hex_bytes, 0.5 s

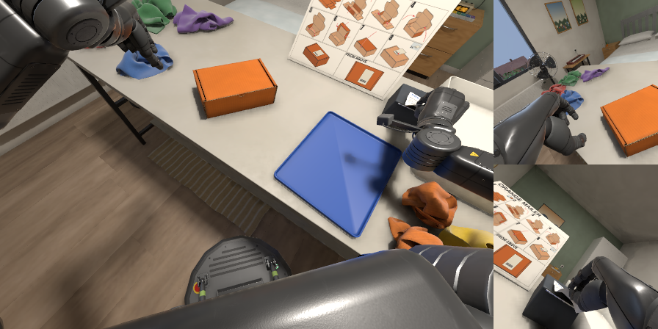R 513 350 391, 45 64 62, 38 -77 52, 0, tips 15 42 123, 22 51 126, 4 50 125, -12 46 120, -28 49 109. L -196 242 403, 15 93 32, 38 25 -89, 17, tips 15 -25 124, 15 -70 125, 7 -43 74, -10 -41 66, -22 -39 60. Base. Camera 1246, 3 88 47, 100 -4 0

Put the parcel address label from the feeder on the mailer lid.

7FDA6C570800800800FFF7F67A982C80B82B8187FA81080E7FD81B807800800800800800800800800800D36800800800800800800800800800800800800800800800800800800
